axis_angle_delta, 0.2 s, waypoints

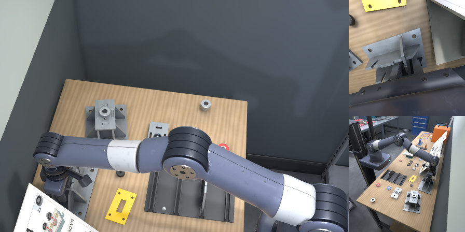R 714 -52 874, -1 0 -100, 3 100 0, 28. Base. Camera 413 516 2092, 2 -58 -81, -99 -11 6

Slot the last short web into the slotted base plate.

position: 0.0 0.0 3.0; rotation: 0.89 -0.45 0.02 0.5
base: 0.0 0.0 0.0
